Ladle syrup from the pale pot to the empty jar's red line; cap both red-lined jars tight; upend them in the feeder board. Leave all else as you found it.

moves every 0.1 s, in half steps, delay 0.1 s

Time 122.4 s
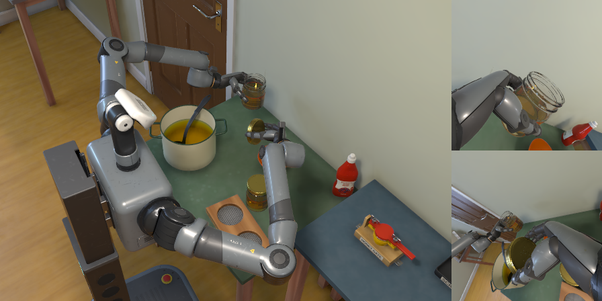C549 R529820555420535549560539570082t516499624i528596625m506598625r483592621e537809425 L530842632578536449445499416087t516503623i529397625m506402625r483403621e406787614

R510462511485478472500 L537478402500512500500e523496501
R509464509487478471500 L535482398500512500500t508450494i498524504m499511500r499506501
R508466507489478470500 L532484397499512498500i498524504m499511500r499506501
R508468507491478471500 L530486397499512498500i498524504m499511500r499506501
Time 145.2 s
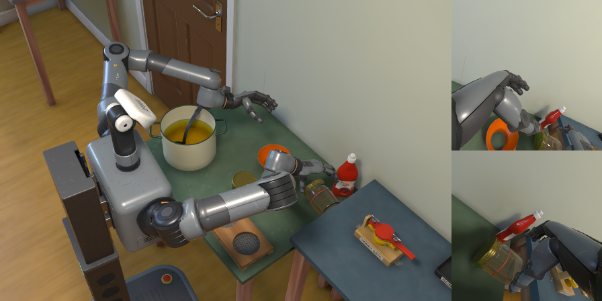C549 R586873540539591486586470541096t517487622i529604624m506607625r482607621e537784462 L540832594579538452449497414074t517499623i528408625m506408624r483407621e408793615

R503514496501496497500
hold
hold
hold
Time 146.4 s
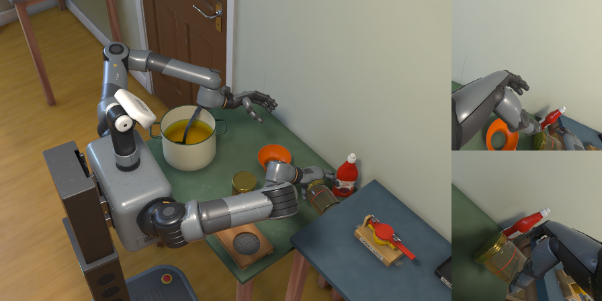C549 R587878539542590488583467546096t517487622i529604624m506607625r482607621e539790460 L540832594579538452449497414074t517499623i528408625m506408624r483407621e408793615

R513532500
R519550501
R521558505497500499500
R520560508e500562513 Le500498500
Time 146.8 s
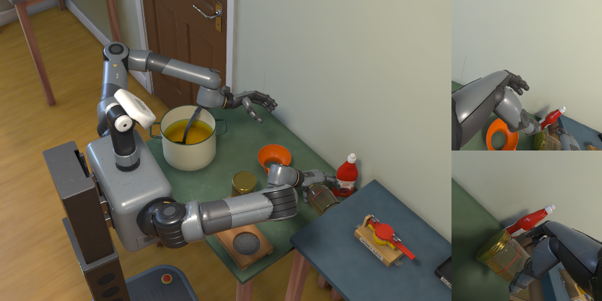C549 R590884540542590488583467545096t517487622i529604624m506607625r482607621e539795462 L540832594579538452449497414074t517499623i528408625m506408624r483407621e408793615

R515556508
R512544505
R509528504
R504514503
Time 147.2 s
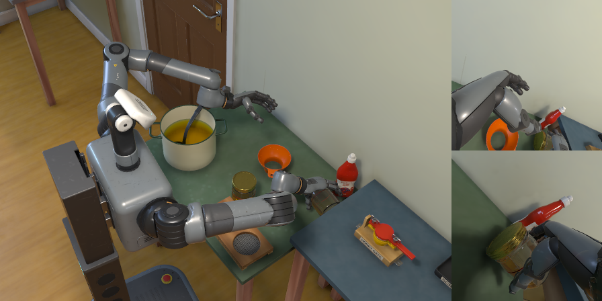C549 R594896541543589486583468546096t517487622i529605624m506607625r482607621e538806465 L540832594579538452449497414074t517499623i528408625m506408624r483407621e408793615

Ri500502499
hold
Ri500502499
Ri500501500m500497500r500497500
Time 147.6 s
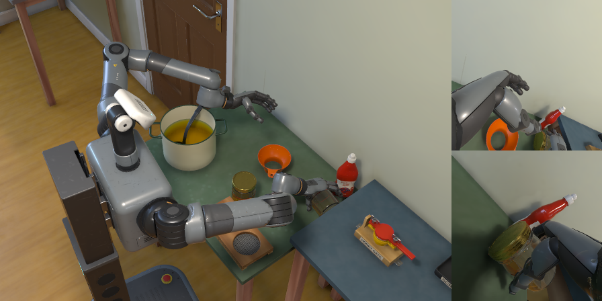C549 R594898542543589487583467546096t517487622i529605624m506607625r482607621e538808466 L540832594579538452449497414074t517499623i528408625m506408624r483407621e408793615

R502502499m500492500r501492500
Ri500499500m500488500r501489500
R502502499500502500500t500502501i500499500m500501500r500496500
Rt500518505i499491503m500500501
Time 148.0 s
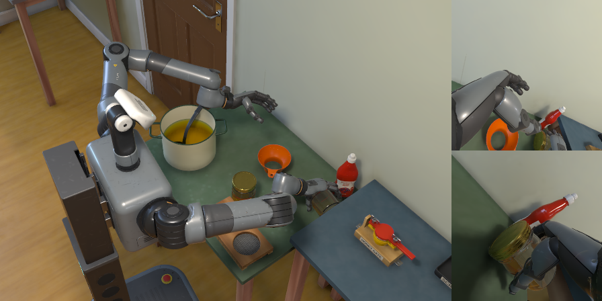C549 R594898542543589487583467546096t517487622i529605624m506599625r483599621e538808466 L540832594579538452449497414074t517499623i528408625m506408624r483407621e408793615

R500502500t501536505i499482504m500495501
Rt502547502i498473505m500488501
Ri498471505m500490500
R501504497t504542501
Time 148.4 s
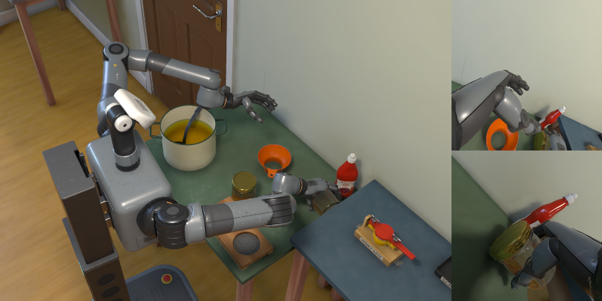C549 R594898542543589486583467545090t515494624i529604624m506598626r483599621e538808466 L540832594579538452449497414074t517499623i528408625m506408624r483407621e408793615

Ri498471504
R500504500500500500500t505540501i498472504m500490500
R500502500i498474504 L500500500496498502500t500502500i500498500m500498500r500498500
R496496500 L500502500473486518500t500508500i501492500m500492500r499493500
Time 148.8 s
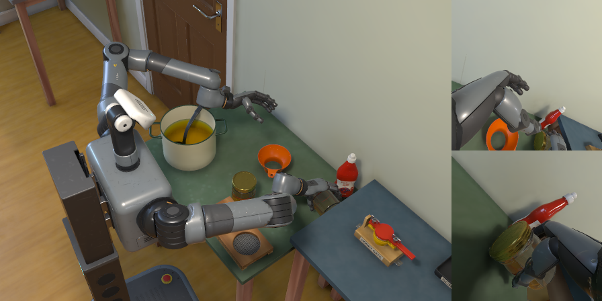C549 R595898541543589487583467545089t514495624i529604624m506597626r483599621e538808466 L540832594579538452449497414074t517499623i528408625m506408624r483407621e408793615

R493488499 L501502502449474536500t500513499i501487499m500487500r499488500
R490474498t506540501i498472504m500491500 L501498502433468544500t500511498i501489498m500488500r499491500
R488458502e503468494 L499498498427464547500r499493499
R480446506e504460495 L496498497427464547500
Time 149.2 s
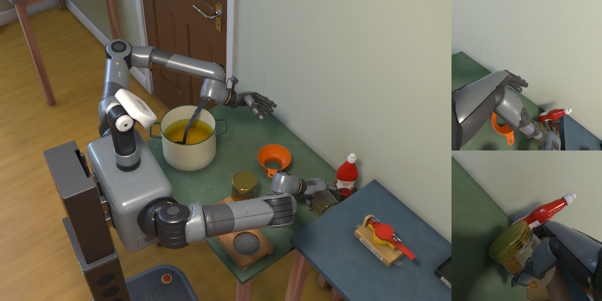C549 R593897541542590486583468545088t516495624i529603624m506597626r483599621e539807465 L541832594579538452468459415096t517511622i529395624m506396625r482397622e411790615

R473440509502500499500e503456492 L497498499427464547500t500501500r500498500
R465438516506502503500e501462493 L497498499426464548500e524502503
R458438524512504505500e501466493 L499500498426464548500e541522501
R444436531519504510500e500468491 L499500498426464548500
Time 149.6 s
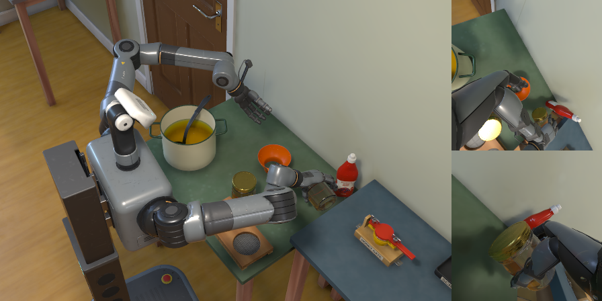C549 R588885543542590488584467544088t517494624i529602625m506596626r483599621e539798463 L540832594579538452509415448096t517513622i529397625m506393625r482393621e418790615

R434430539524506512500e499466489 L499500498426464548500
R425432542528508515500e498472492 L499498498427464547500
R422436541531508516500e499484494 L497498499427464547500
R417444539531508516500e500490496 L497498499427464547500
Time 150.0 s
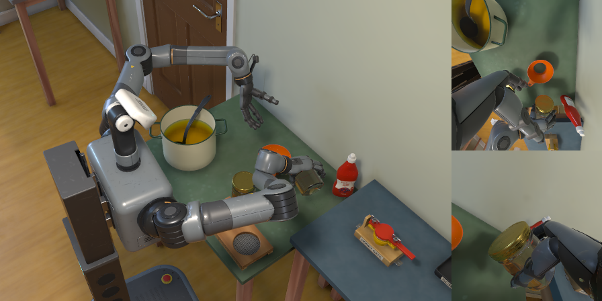C549 R574873551534594502588468535088t517494624i529602625m506596626r483599621e539792461 L540832594579538452547412508096t517513622i529397625m506393625r482393621e428796615

R413450536532508515500e499490498 L499498498429464546500
R409456534533506516500e499502503 L492478502455472535500
R408460532535506515500e498506505 L481450507488482520500
R408468528534508514500e500514509 L471428509508486516500
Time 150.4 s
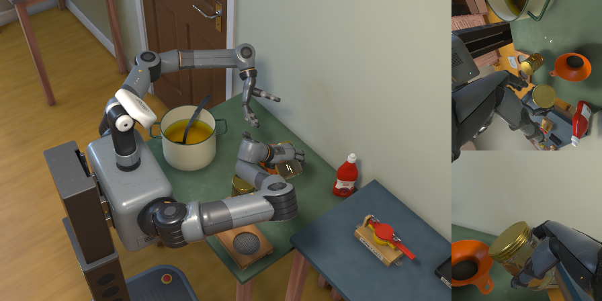C549 R556863560523594523593472522088t516494624i529602625m506596626r483599621e539791460 L540830594578540452562446557096t517513622i529397625m506393625r482393621e434801614

R405476525534508514500e499522516 L462424504514484522500
R406482524534508514500e498526522 L454434502516482526500
R407490521533508512500e497544524 L447456494515480528500
R408496519535508511500e497580520 L440476489513480529500
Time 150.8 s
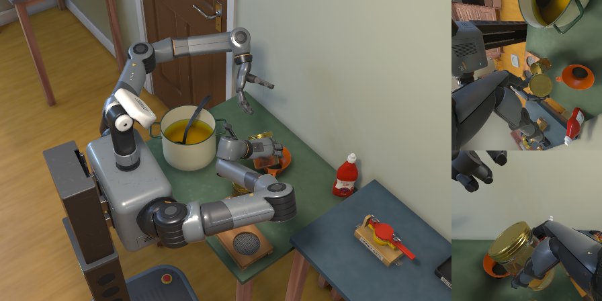C549 R536858567516587546597477510088t516494624i529602625m506596626r483599621e539795463 L532816596576555465563452561096t517513622i529397625m506393625r482393621e429791614

R409500516535508511500e490616514 L434490482511480530500
R412508510535506511500e478626514 L429506476509480531500
R416510508535508511500e467618515 L426518471509480531500
R416518503534508509500t507541501i498473504m499493500e457616513 L424534467508480532500
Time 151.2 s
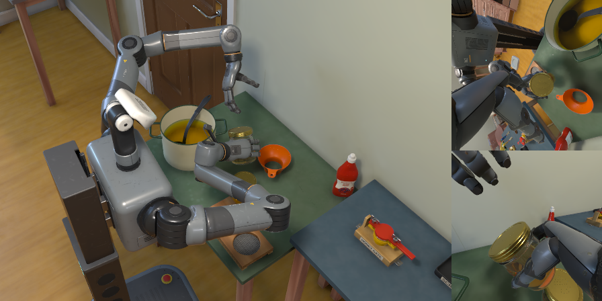C549 R516858571513574566599484499088t515494624i529602625m506596626r483599621e536817467 L518814593566573482562460568096t517513622i529397625m506393625r482393621e421785614

R419520504536508508500e448614509 L425542465506480533500
R423526500538506507500e440608502 L425554460506480533500
R426530496538506507500e434602494 L426562457504480534500
R427534491533506507500e428594488 L430568457501482533500
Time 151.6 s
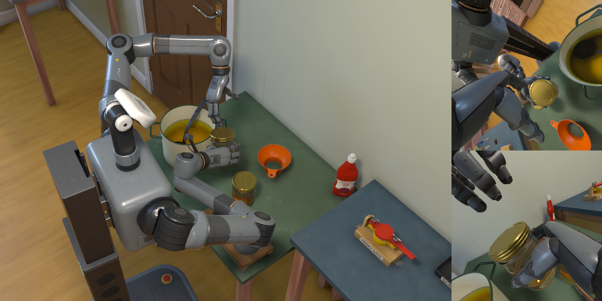C549 R499863573513555582599493490088t515494624i529601625m506596626r483599621e526842469 L502824586548587495559472575096t517513622i529397625m506393625r482393621e412783613

R430542487531506507500e421590478 L437574456501482531500
R431552480524504503500e411590463 L441580456501482531500
R432562470517502502500t508541501m499493500e401588444 L446582456500480530500
R446568461e399576427 L454586454497480529500
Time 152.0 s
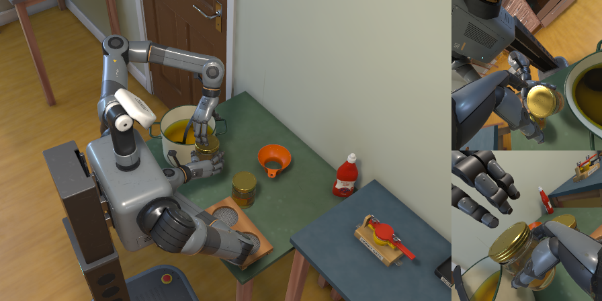C549 R485872571515537592599500484088t515494624i529601625m506596626r483599621e508862464 L487841577526596501553484583096t517513622i529397625m506393625r482393621e409785614

R460572458504500500500e396562412 L461588455497482529500
R474568464e397546414 L470580459495486525500
R483560473e399530427 L479568468497488520500
R490542485e414518448 L487542480498492513500
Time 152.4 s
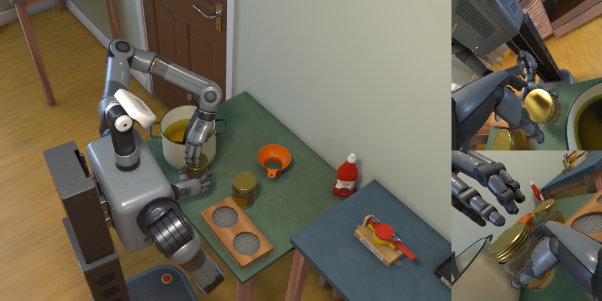C549 R476888563515533593599501483088t516494624i529601625m506596626r483599621e486876447 L478860568506600501543497590096t517513622i529397625m506393625r482393621e412791615

R495526494e436510468
R499510498500500500500t508541501m499493500e465504485
Rm499493500 L500498500
Rm499493500
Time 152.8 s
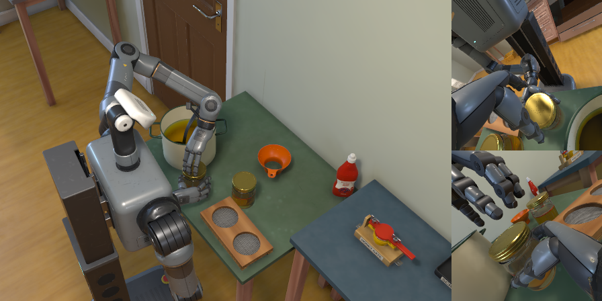C549 R475895561515533593599501483088t516494624i529601625m506596626r483599621e472878439 L476866565500600500540500592096t517513622i529397625m506393625r482393621e414793615

Rm499493500
Rm499493500
Rm499493500
R497496499m499493500
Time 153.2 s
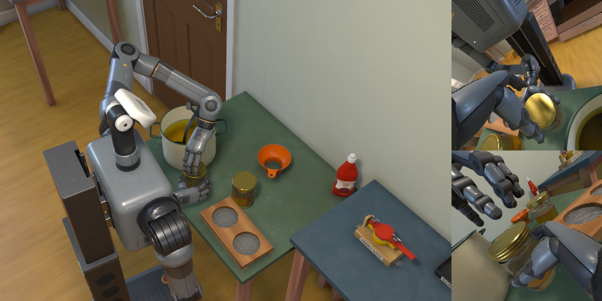C549 R475895561515533593599501483088t517494624i529601625m506596626r483599621e472878439 L476866565500600500540500592096t517513622i529397625m506393625r482393621e414793615

R496496497m499493500 L499498498
Rm499493500
Rm499493500
Rm499493500
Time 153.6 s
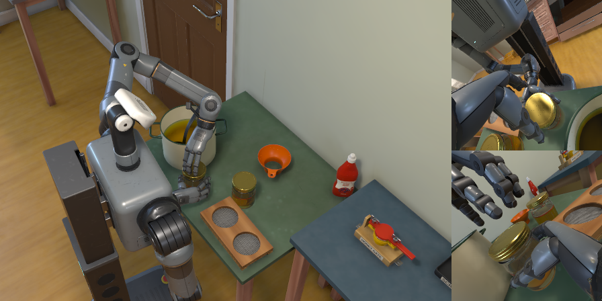C549 R475895561515533593599501483088t517494624i529601625m506596626r483599621e472878439 L476866565500600500540500592096t517513622i529397625m506393625r482393621e414793615

Rm499493500
Rm499493500
Rt506540501m499493500
Rm499493500
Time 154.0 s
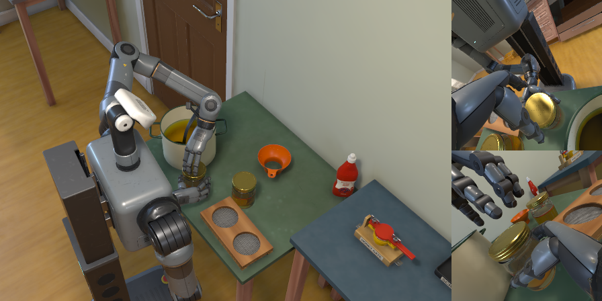C549 R475895561515533593599501483088t517494624i529601625m506596626r483599621e472878439 L476866565500600500540500592096t517513622i529397625m506393625r482393621e414793615

Rm499493500
Rm499493500
Rm499493500
Rm499493500e492500497 L499512498
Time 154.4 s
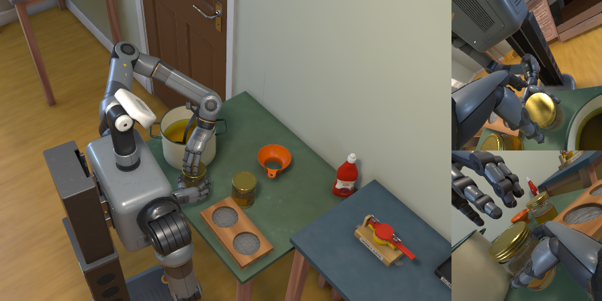C549 R475895561515533593599501483088t516494624i529601625m506596626r483599621e472878439 L476866565500600500540500592096t517513622i529397625m506393625r482393621e414793615

R499498498502500499500t507540501m499493500e483500493 L496528497
R497500499m499493500e469502489 L494542497498500501500
R499502498502500499500m499493500e456502485 L494548497
Rm499493500e444500484 L496544497
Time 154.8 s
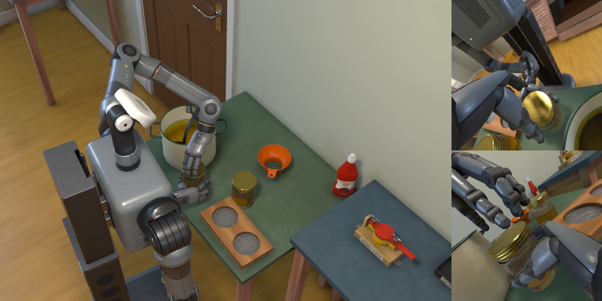C549 R475895561516532593599501483088t516494624i529601625m506596626r483599621e468878438 L476871565500600500540500592096t517513622i529397625m506393625r482393621e415795616

R499500498502500499500m499493500e440496484 L498534496
Rm499493500e456496489 L499520498
R499500498m499493500
Rm499493500
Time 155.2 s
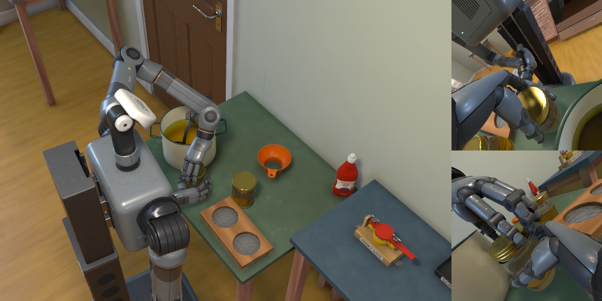C549 R475895561516531594599500483088t517494624i529601625m506596626r483599621e457878435 L475879565499600500540501592096t517513622i529397625m506393625r482393621e417798616

Rm499493500
Rm498493500 L500500500
Rm498493500
Rm498493500 Lt500491502i500501500m500503500r500503500
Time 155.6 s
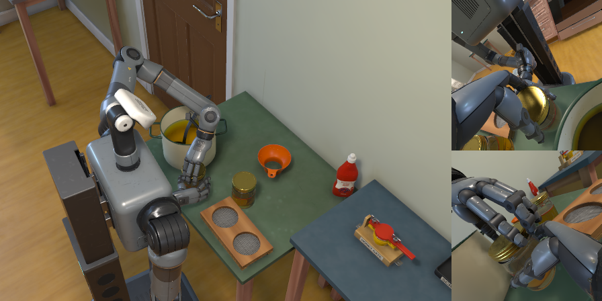C549 R475896561516531594599500483088t517494624i529601625m506596626r483599621e457878435 L475879565499600500540501592096t517513622i529397625m506393625r482393621e417799616

R500500500m498493500e487498498 Lt500489502i499506500m500508500r501508500
R499502498m498493500e478496496 L500500500i500505500m500512500r501511500
Rm499493500e476496497 L501502502t500495500i500497499m500512500r501511500
Rt505540501m499493500e480498497 Lt500492501i500502501m500500501r500503500
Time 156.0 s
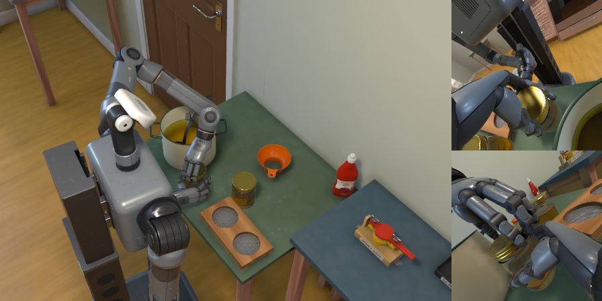C549 R475896561516531594599500483088t518494624i529601625m506596626r483599621e455877435 L475879565499600500540501592086t517504624i528401625m506400625r483401621e417799616

Rt504540501m499493500 Lt501474502i499513503m500505501
Rm499493500 Lt502458498i498524503m500511500
R500502500i498474503m499493500 Lt502455496i498527503m500515500
Ri498474503m499493500 Lt503457495i498528502m500517500
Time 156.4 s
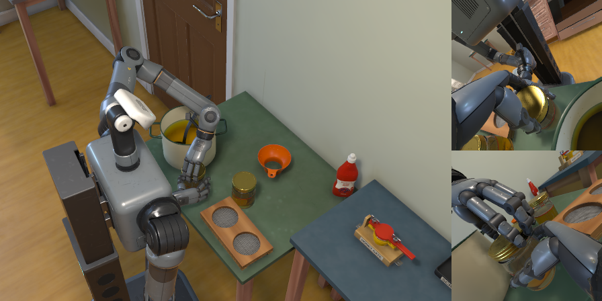C549 R474896561516531594599500483088t517494624i529601625m506596626r483599621e452877434 L475879565500600500540501592083t516499625i528400625m506399625r483404621e417799616

Rm499493500 L502500499498502501500i498528502
Ri498474503m499493500 L502500499497516499500
Ri498474504m499493500 L503500501499530498500i498527502
Rt504539501m499493500 L503502501500536500500
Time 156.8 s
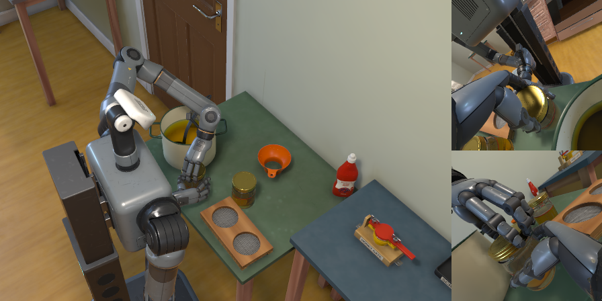C549 R474896561516531594599500483088t518494624i529602625m506596626r483599621e452877434 L475879565500600499544501590082t518499625i528400625m506400625r483404621e418799616

Rt503539501i498473503m499493500 L500502500498540501500t498457495i498527502m500515500
Ri498474503m499493500 L500502500498542501500
L500502500500542500500t493457494i498527502
L502502499500534500500
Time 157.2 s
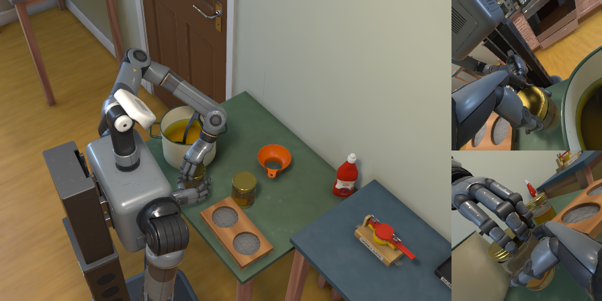C549 R475896561519531593598500480087t519495624i529602625m506596626r483599621e451877435 L476879565500600499564501577081t524498625i528401625m506400625r483404621e424800616

Rt500539501i498473503m499493500 L500502500500526500500t489457494i499526502
R500498500500500500500 L500500500500500500500t488457494i499526502m501515500
Lt487457494i499526502m501515500
Li499526502m501516500
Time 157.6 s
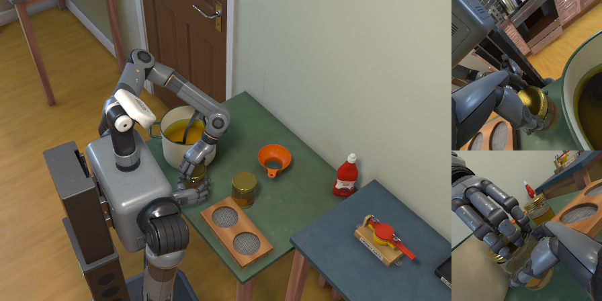C549 R475896560522530593597500477087t519494624i529601625m506596626r483599621e450877436 L476879565500600500571500570081t522498625i528401625m506400625r483404621e426801615

Rt500539501i499475503m499493500 Lt494458494i499525502m501518500
Li499525502m501518500
Ri499475503m499493500 L500500500500500500500i499525502m501518500
Ri499475503m499493500 Li499525502m501518500
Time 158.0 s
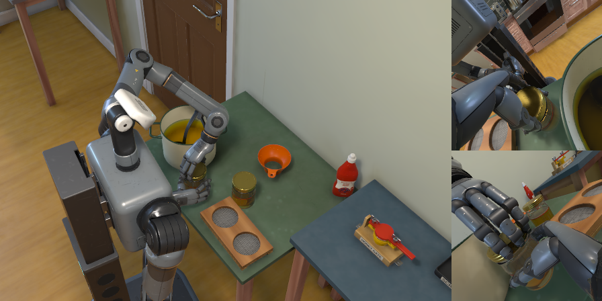C549 R475896560523530593597500476087t518494624i529601625m506596626r483599621e450877436 L476879566500600500570500572081t518498625i528401625m506399625r483404621e426801615

Ri499475503m499493500 Li499525502m501518500
Ri499475503m499493500 Li499525502m501518500r500501500
Rt500538501i499475503m499492500 Li499525502m501518500
Ri499475503m499492500 Lt496464496i500522502m501515500
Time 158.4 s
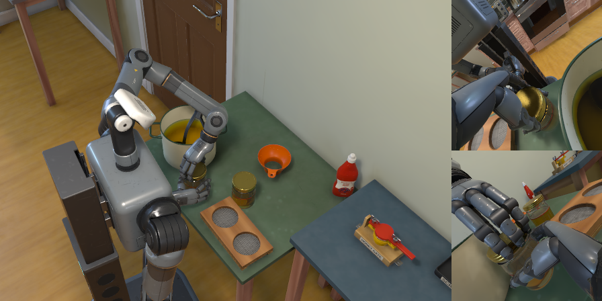C549 R475896560522530593597500476087t517494624i529601625m506596626r483599621e450877436 L476879566500600500568500574081t517497625i528401625m506399625r483404621e425800615

Ri499475503m499492500 Lt498485500i500509501m501507500r500499500
Ri499475503m499493500 Lt500501500i500499500m500499500
Ri499475503m499493500 Lr500498500
Ri499475503m499492500 Lt498501500i500499500m500498500r500498500
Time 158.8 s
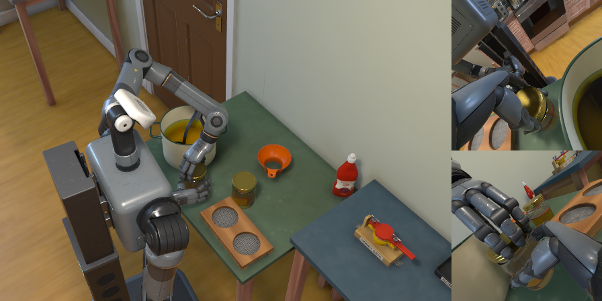C549 R475895560522530593597501477087t517494624i528601625m506596626r483599621e450877436 L476879566500600500568500573083t519499625i528400625m506398625r483404621e425801615

Ri499475503m499492500 Lt498501500i500499500m500498500r500497500
Ri499475503m499492500 Lt498504500i500497499m500496500r500495500
Ri499476503m499493500 Lt499510498i500497499m500497500r499492500
Ri499476503m499493500 Lt500510498i500497499r499493500
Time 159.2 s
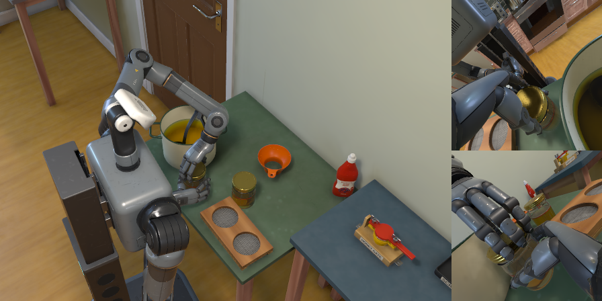C549 R475895561520530593598501479087t516494624i528600625m506595626r483599621e451877435 L476879566500600500569500572090t517503624i529396624m506395625r483400621e425801615

Ri499476503m499493500
Ri499476503m499493500
Ri499476503m499493500
Ri499476503m499493500
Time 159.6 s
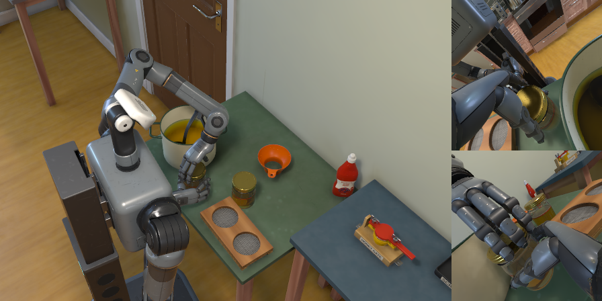C549 R475895561520530593598501479087t516494624i528600625m506595626r483599621e451877435 L476879566500600500570500572096t517512622i529393623m506393625r482393621e425801615

Ri499476503m499493500
Ri499476503m499493500 L500498500
Ri499476503m499493500 L501480497500504500500
Ri499476503m499493500 L500456496500502500500
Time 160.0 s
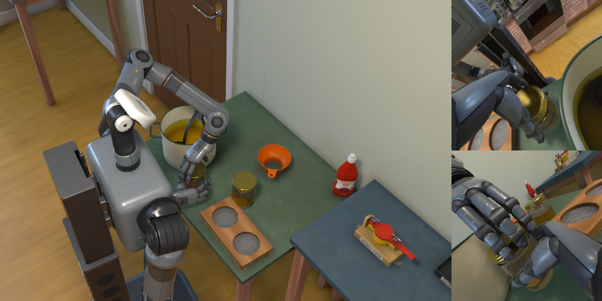C549 R475895561519530593598501479087t516494624i528600625m506595626r483599621e451877435 L476879566500600500570500572096t517512622i529393623m506393625r482393621e425801615

R500498500i499476503m499493500 L505436488503494501500
R500494500499502498500i499476503m499493500 L510426481508486503500
R500478500499504498500i499476503m499493500 L521428467515480503500
R500462500498502496500i499476503m499493500 L530434450522476507500
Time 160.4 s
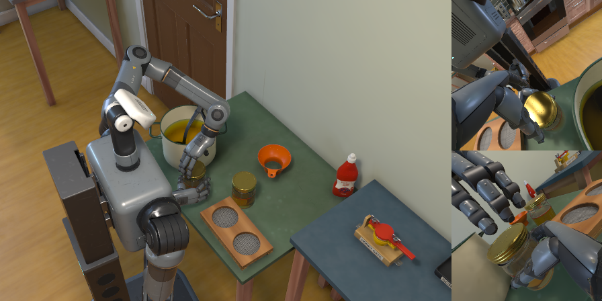C549 R475895561520530593598501479087t515494624i528599626m506596626r483599621e451877435 L477867563499600502567499574096t517513622i529393623m506393625r482393621e425796615

R501450497497502490500t507539502i499477503m499492500 L536444436523472509500
R501448493495502482500t510539502i499478503m499492500 L540450425523470509500
R500454491491502473500t511539502i499478503m498492500 L539456419523470510500e585474469
R500462491486502469500i499478502m498492500 L538460417523472513500
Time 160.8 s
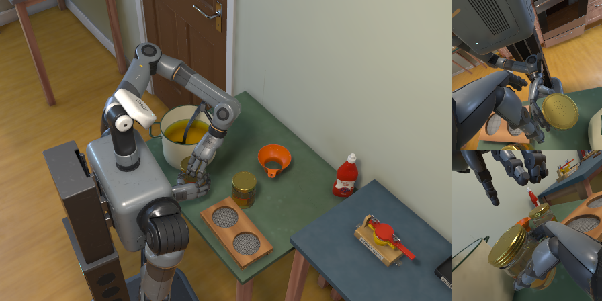C549 R475887560524532592597493477087t511494623i528598626m506596626r483599621e449877435 L484854551492598517551490585096t517513622i529393623m506393625r482393621e437792612

R502468490487502466500t510539502i499479502m498493500 L538466417521472514500
R501470488486502464500i499479502m498493500 L535472421520472512500
R499474489486504464500i499478503m498493500 L527482432520470512500
R499474489487504466500i499478503m498494500 L520490442519470515500
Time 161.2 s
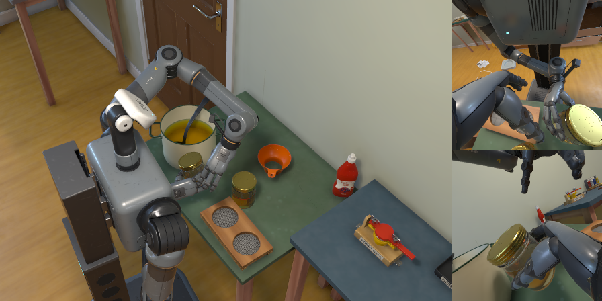C549 R476880558533535588592467478087t515493623i528598626m506595626r483599621e451877435 L492846533477593529534480592096t517513622i529393623m506393625r482393621e457787602

R499476489485502467500t508540502i499478503m498494500 L512496458516474514500
R501476488484502465500i499479502m498494500 L506502472513480511500
R500478487486502464500i499479502m498494500 L502502486508488507500
R500480487486502464500i499479502m498494500
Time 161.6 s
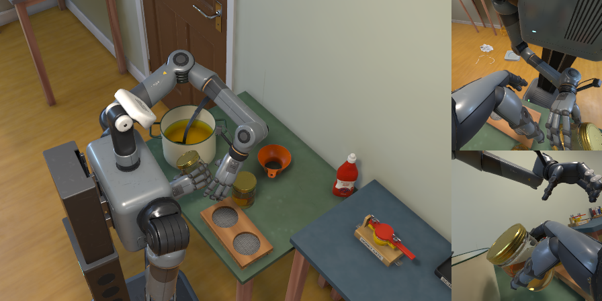C549 R476875555544534583580443481087t516493623i528598626m506595626r483599621e453877434 L495844524461586534519471594096t517513622i529393623m506393625r482393621e466785594

R500482487485502467500i499479503m498495500 L497500499
R500482487485502467500i499480502m498495500
R502482486486504464500i499480502m498495500
R502484486486504464500t505541502i499481502m498495500
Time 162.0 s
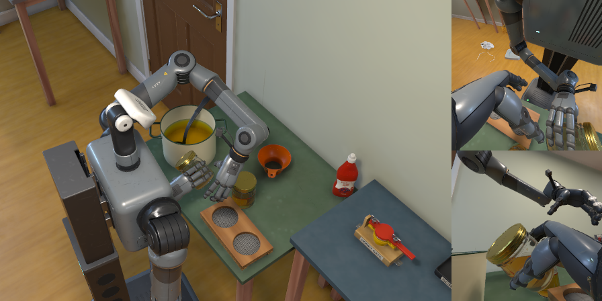C549 R476872552554531578562423488087t517492623i528597626m506594626r483599621e458878432 L495844523459585534517470594096t517513622i529393623m506393625r482393621e466785593

R502486486485502467500i499480502m498496500
R502486486485502467500i499480502m498496500
R502488486486502464500i499480502m498496500
R501490484486502464500t504541502i499480502m498496500
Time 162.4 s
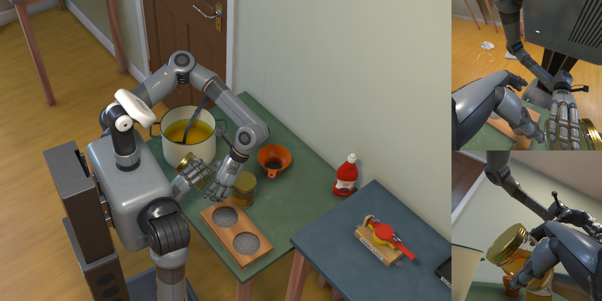C549 R477869549563525574540408496087t518492623i528598626m506594626r483599621e463877429 L495845523459585534517470594096t517513622i529393623m506393625r482393621e466785593

R501492484487502466500i499480502m498496500
R502492483485504467500i499480502m498496500e519494481
R502492483484504465500i500480502m498496500e520492478
R501494484486502464500i500480502m498496500e525492478
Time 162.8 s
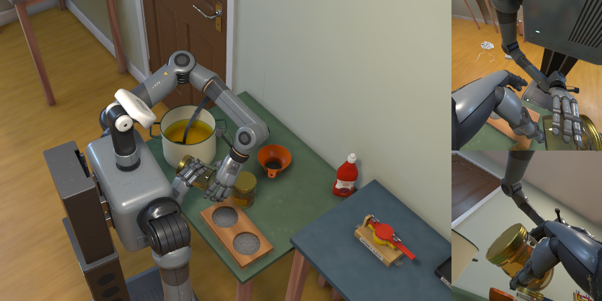C549 R478867546570515570515401506087t517492623i528598626m506594626r483599621e469876426 L495845523459585534517470594096t517513622i529393623m506393625r482393621e466785593

R502496483487502466500t504541502i500480502m498496500
R504498482485502467500i500480502m498496500
R504496482484502465500i500480502m498496500
R503498480486502464500i500481502m498496500
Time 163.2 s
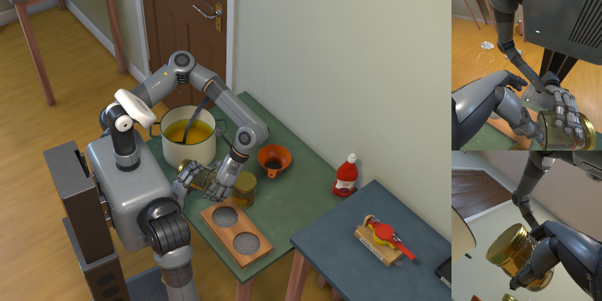C549 R479866542574505567490402518087t517492623i528598626m506594626r483599621e475874421 L495845523459585534517470594096t517513622i529393623m506393625r482393621e466785593

R503500480487502466500t503541502i500481502m498496500
R503502480485504467500i500481503m498496500
R504502482485504467500i500481503m498496500
R503502480487502466500i500481502m498495500
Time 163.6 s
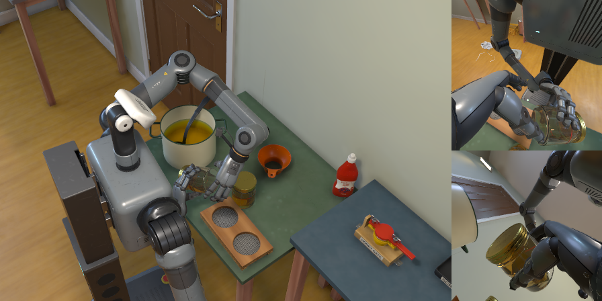C549 R479866538575493566466411529087t517492623i528597626m506594626r483599621e481871416 L495845523459585534517470594096t517513622i529393623m506393625r482393621e466785593

R505504479486502464500i500482502m498495500
R505506479484502465500i500482502m498494500
R505506479485502467500t502539501i500482502m498492500
R505506479487502466500i500481502m498491500
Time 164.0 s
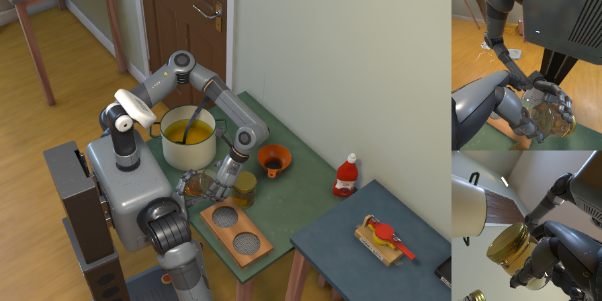C549 R480867534573481566445426539085t518494624i528597626m506596626r483599621e487866411 L495845523459585534517470594096t517513622i529393623m506393625r482393621e466785593

R506506481489502470500t501538501i500481502m498491500
R505504484490502476500i500481502m498491500e509482479
R502502490493502486500i500481502m498491500
Ri500482503m498491500
